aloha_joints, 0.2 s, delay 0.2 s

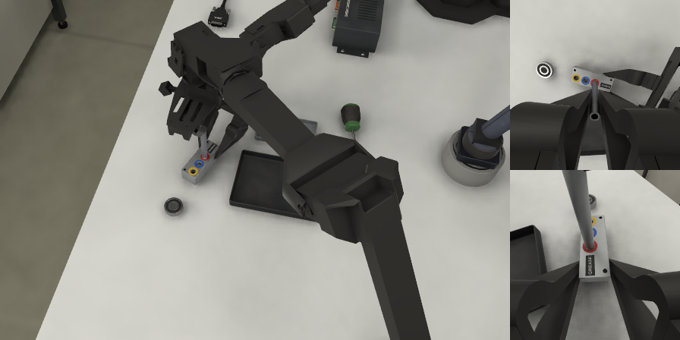R joints 51 56 50 29 35 140, 456 112 915, 19 67 -71, 96 -28 -1, 29. L joints 40 36 60 0 84 -145, 464 137 1001, 0 0 -100, -8 -100 0, 8. Camera 252 670 1777, 11 -53 -84, -96 -26 3
[0.690, 0.629, 1.045, 0.000, 1.464, -2.533, 0.12, 0.893, 0.982, 0.873, 0.503, 0.615, 2.435, 0.44]

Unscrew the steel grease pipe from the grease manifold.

[0.686, 0.616, 1.069, -0.001, 1.455, -1.760, 0.04, 0.893, 0.982, 0.873, 0.503, 0.615, 2.435, 0.37]
